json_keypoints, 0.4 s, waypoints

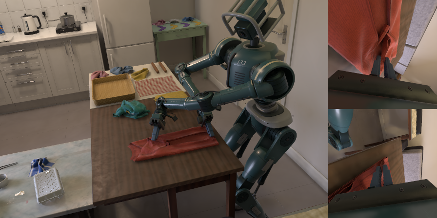R 275 65 808, 0 81 -58, 1 58 81, 7. L 565 -2 812, 44 68 -58, 32 49 81, 11. Base. Camera 743 1225 1656, -17 -86 -48, -97 24 -9
{"right": {"points": [275.4, -32.8, 878.3, 275.4, 56.7, 797.3, 275.6, 72.7, 819.4]}, "left": {"points": [512.6, -84.7, 881.9, 570.0, 5.2, 824.6, 559.9, -10.2, 799.1]}, "base": [0.0, 0.0, 0.000]}

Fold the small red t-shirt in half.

{"right": {"points": [275.2, -39.3, 882.6, 275.1, 47.3, 797.5, 275.3, 69.1, 827.8]}, "left": {"points": [510.3, -88.7, 884.9, 568.6, 2.5, 829.9, 556.8, -15.6, 799.8]}, "base": [-0.1, -0.2, 0.000]}
